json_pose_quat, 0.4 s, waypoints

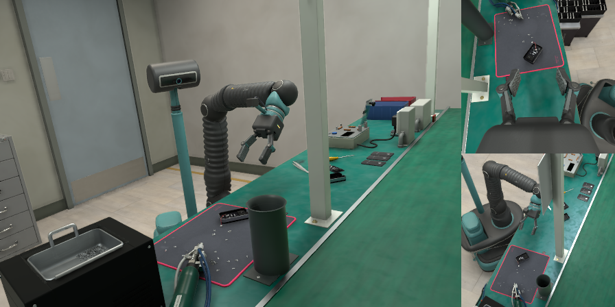R 99 -490 879, -62 -46 -64, -57 82 -3, 67. Camera -116 -1388 1156, 17 95 -27, 97 -20 -11
{"arm": {"position": [0.099, -0.490, 0.879], "rotation": [0.402, 0.266, -0.865, 0.142], "gripper": 0.067}}

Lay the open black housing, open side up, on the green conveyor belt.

{"arm": {"position": [0.070, -0.540, 0.853], "rotation": [0.398, 0.142, -0.904, 0.072]}}
